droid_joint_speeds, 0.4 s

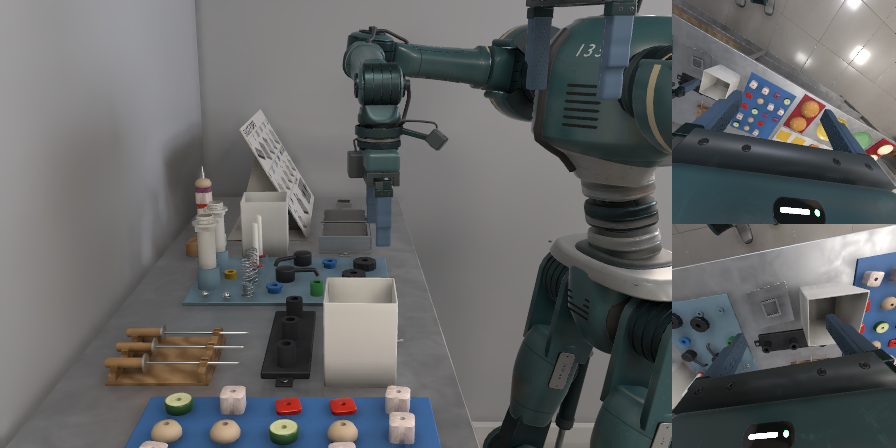R joints 97 10 -98 89 -83 84 -90, 437 23 1062, 0 0 -100, 21 98 -1, 110. L joints 149 67 -116 106 119 -112 39, 351 348 1294, 0 0 -100, 0 100 0, 110. Torso joints 493. Base. Camera 763 942 1341, -26 -93 -27, -96 27 0

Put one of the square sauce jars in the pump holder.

[-0.09, -0.60, 0.01, -0.99, 0.01, 0.05, -0.19, 0.00, 0.00, 0.00, 0.00, 0.00, 0.00, 0.00, 0.00, 0.00, 0.000, 0.000, 0.000, 0.000]
